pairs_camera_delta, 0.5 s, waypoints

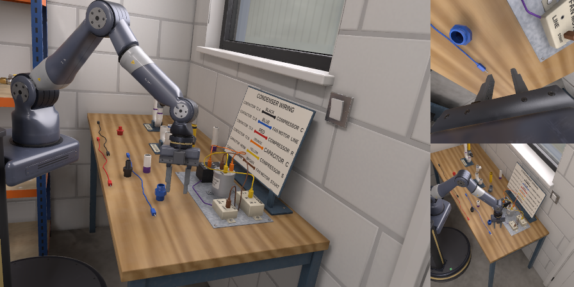R -110 129 990, -11 99 11, 99 10 4, 39. Base. Camera 517, 12 -95 -30

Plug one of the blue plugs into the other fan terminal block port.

position x=-49 y=+6 z=-1 rotation rx=-17.6 ry=-27.1 rz=-13.8 | base forward=+0 left=+0 turn_left=+0.0
